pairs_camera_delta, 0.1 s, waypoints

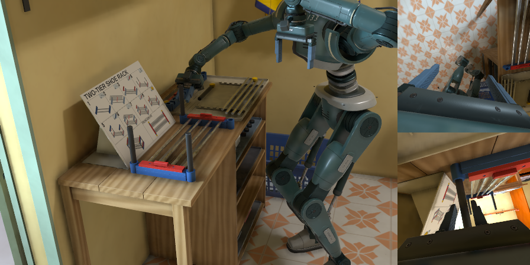R -66 -141 1930, -29 81 -51, 93 11 -35, 33. L 306 -227 1485, 6 90 42, -70 -27 67, 110. Base. Camera 784, -5 -91 -42

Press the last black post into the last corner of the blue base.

R: position x=+5 y=-17 z=+8 rotation rx=+0.0 ry=+0.0 rz=-0.2 grip=-5 | L: position x=+0 y=+0 z=+0 | base forward=+0 left=+0 turn_left=+0.0
